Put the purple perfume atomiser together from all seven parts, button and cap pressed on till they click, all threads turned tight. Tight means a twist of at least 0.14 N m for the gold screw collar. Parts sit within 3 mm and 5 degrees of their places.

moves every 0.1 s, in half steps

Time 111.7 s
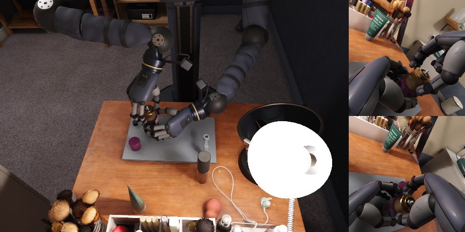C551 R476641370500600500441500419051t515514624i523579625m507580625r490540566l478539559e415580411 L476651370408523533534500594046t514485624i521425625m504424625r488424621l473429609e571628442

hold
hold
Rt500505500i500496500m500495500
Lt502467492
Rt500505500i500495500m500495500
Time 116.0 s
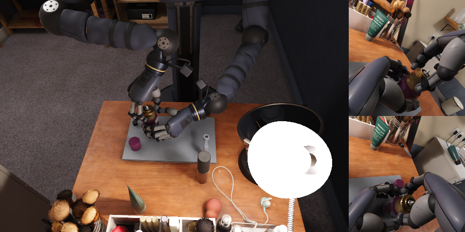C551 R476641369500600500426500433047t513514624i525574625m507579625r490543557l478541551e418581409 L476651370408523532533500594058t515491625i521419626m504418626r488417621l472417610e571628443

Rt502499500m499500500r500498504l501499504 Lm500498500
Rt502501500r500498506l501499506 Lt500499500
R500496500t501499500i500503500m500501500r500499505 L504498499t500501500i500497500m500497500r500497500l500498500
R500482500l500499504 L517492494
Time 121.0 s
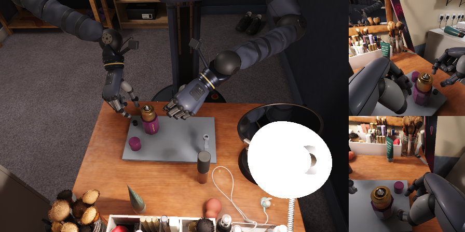C551 R461644376545587479458500409019t515522624i516568625m506543574r490540566l479539559e384575442 L491636369436576513540518590000t522456580i517451624m506456575r490460566l478461559e596613432

R468530512488480474500t500504499i500496499m500500499r499500500l501500500 L502480508477500472500
R469532509489480472500t501516497i501489497m500500498r500500499l500500499 L500480508475500473500t499500500i500501500
R475534508492480475500t499496501i499509502m500500502r500500502l500500501 L500480508475502473500
R489536505496486482500r500500501 L502478508475502473500
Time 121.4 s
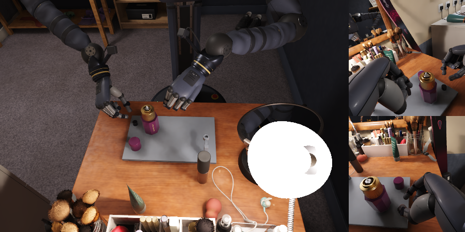C551 R455651378563575481471500404009t515530623i516564624m506543573r490540566l478539559e379574453 L491632371453588498545525586000t521456580i517452625m506456575r490460566l478461559e595611430

R502534501498492490500 L502482510475502473500e496486484
R506520501 L502482510476502475500i500501500
L502482508476502477500
L500486508481500482500
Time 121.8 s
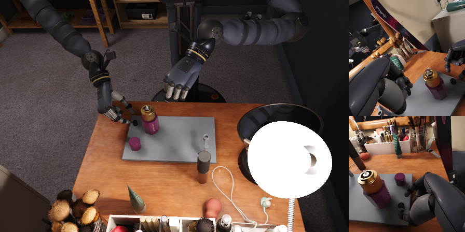C551 R456655378565573482474500404017t515524624i515569625m506543574r490540566l478539559e379577453 L493628372470594482551532580000t521456580i517452625m506456575r490460566l478461559e594609428

L499490506487500487500
hold
hold
hold
L500500502
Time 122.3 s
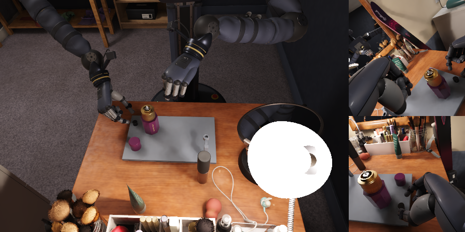C551 R456655378565574482474500404017t515524624i515569625m506543574r490540566l478539559e379577453 L493628372474594478552533579000t521456580i517453624m506456575r490460566l478461559e593608427

R500502500
R505512497
R512524497e510514483
R514526497
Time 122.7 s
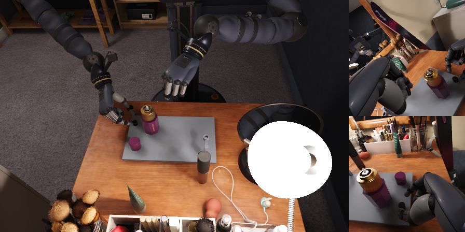C551 R457658378565573482474500404017t515524624i515569625m506543574r490540566l478539559e380579452 L493628372474594478552533579000t521456580i517453624m506456575r490460566l478461559e593608427

R510522498t501504500i500496500
R508520500
R504514499t500500501i500501500
R504506499t500504499i500496499m500500499r500500499l500500499
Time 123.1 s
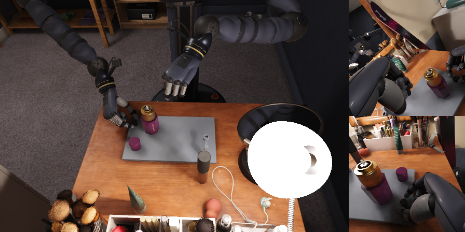C551 R459662377565573482474500404013t515527624i515567625m506543574r490540566l478539559e382582450 L493628372474594478552533579000t521456580i517453624m506456575r490460566l478461559e593608427

R502502500t500502500i500498500m499500500r500500501l501500500
Rt500503499i500497499m500500499r500501500
Rt500502501i500499501m500500501r500500501
Rt500503501i500498501
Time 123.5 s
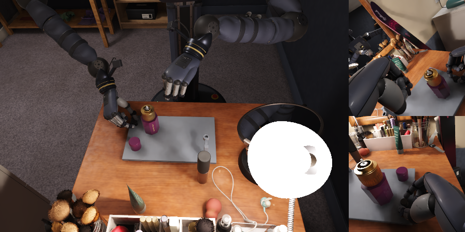C551 R459662377565573482474500404009t515530624i516564625m506543574r490540566l479539559e382583450 L493628372474594478552533579000t521456580i517453624m506456575r490460566l478461559e593608427

Ri500497501
Rt500505500i500494500
Rt499506500i500494500
Rt499503499i500497499m500500499
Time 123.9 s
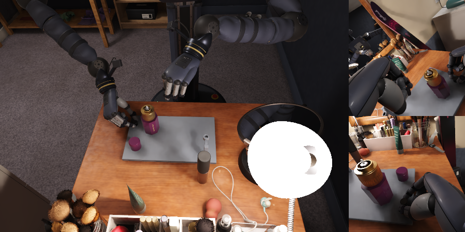C551 R459662377565573482474500404005t515532625i515561627m506543575r490540566l479539559e382583450 L493628372474594478552533579000t521456580i517453624m506456575r490460566l478461559e593608427

Rt500507497i501493497m500500498r500500498l500500499
Rt501511496i502489496m500500497r500500497l500500497
Rt501513496i502488496m500500497r500500497
Rm500500497r500500497l501500497
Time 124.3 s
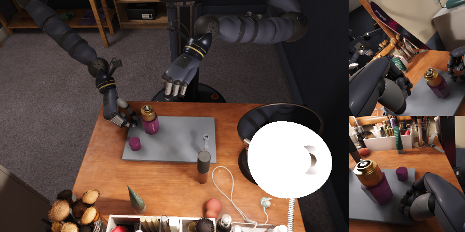C551 R459662377565574482474500404004t515533624i516560625m506544572r490540563l479539557e382583450 L493628372474594478552533579000t521456580i517453624m506456575r490460566l478461559e593608427

Rm500500497r500500497
Rm500500497r500500497l501501498
Rm500500497r500500497l500500498
R500494500
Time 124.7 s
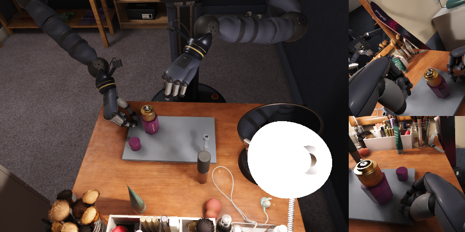C551 R459662377565573482474500404004t515533624i516560625m506544568r490540560l479540554e382583450 L493628372474594478552533579000t521456580i517453624m506456575r490460566l478461559e593608427

R502472500m500500497r500501497l500500498
R502446500
R506424499t502512496m500500497l500501498
R510410498
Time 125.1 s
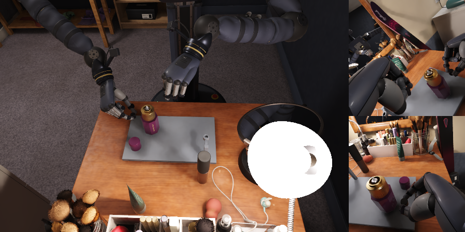C551 R460649377565573482473500404004t515533624i516560625m507544565r490541557l479540552e380577451 L493628372474594478552533579000t521456580i517453624m506456575r490460566l478461559e593608427

R511404495500500500500m500501498r499501499l500501499
R517408494
R540426485e505480478
R559450478t501511497m500500499r500502499l500501500e518496453
